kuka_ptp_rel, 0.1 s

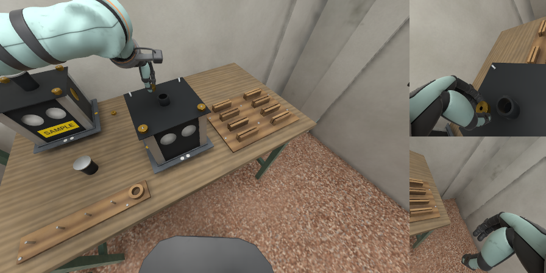R joints 74 109 -35 118 121 -111 104, 443 -417 1122, 0 0 -100, 82 -57 0, 36, tips 12 15 104, 17 64 105, 4 64 105. L joints 102 69 -71 111 101 -99 104, 555 177 1042, -1 -1 -100, -99 -12 1, 16, tips 13 -23 105, 18 -53 105, 3 -51 105. Torso joints 191. Base. Head 2 42. Camera 175 2 1301, 60 2 -80, 3 -100 -1

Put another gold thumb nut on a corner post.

R: GRIP(35.7)
L: PTP_REL {A1 2.09, A2 -4.01, A3 -2.60, A4 -4.93, A5 1.36, A6 -3.29, A7 6.55}
L: GRIP(0.8)
